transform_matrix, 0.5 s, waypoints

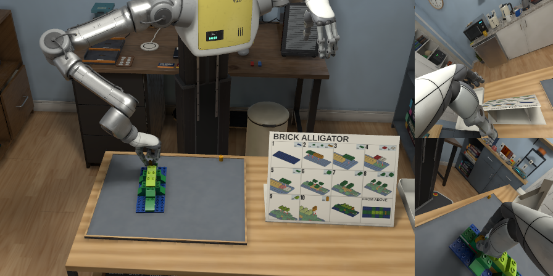R 357 -379 73, 1 2 -100, 8 100 3, 2, tips 16 37 134, 17 62 136, 7 49 68, -11 46 60. L 577 97 552, 0 0 -100, -100 0 0, 104, tips 9 10 133, 25 -112 135, 6 -113 135, -11 -113 131. Base. Camera 1781 -711 1222, -76 29 -58, 36 93 1
right matrix: -0.997 0.079 0.014 0.357 0.080 0.997 0.024 -0.379 -0.012 0.025 -1.000 0.073; gripper: 0.002; thumb: 0.016 0.037 0.134; index: 0.017 0.062 0.136; middle: 0.007 0.049 0.068; ring: -0.011 0.046 0.060
left matrix: 0.001 -1.000 -0.002 0.577 -1.000 -0.001 0.000 0.097 0.000 0.002 -1.000 0.552; gripper: 0.104; thumb: 0.009 0.010 0.133; index: 0.025 -0.112 0.135; middle: 0.006 -0.113 0.135; ring: -0.011 -0.113 0.131
base: 0.000 0.000 0.000

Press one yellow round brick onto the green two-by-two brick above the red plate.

right matrix: -0.997 0.080 0.010 0.356 0.080 0.996 0.025 -0.380 -0.008 0.025 -1.000 0.073; gripper: 0.004; thumb: 0.016 0.036 0.134; index: 0.018 0.063 0.136; middle: 0.007 0.048 0.068
left matrix: 0.001 -1.000 -0.003 0.578 -1.000 -0.001 0.001 0.096 -0.001 0.003 -1.000 0.552
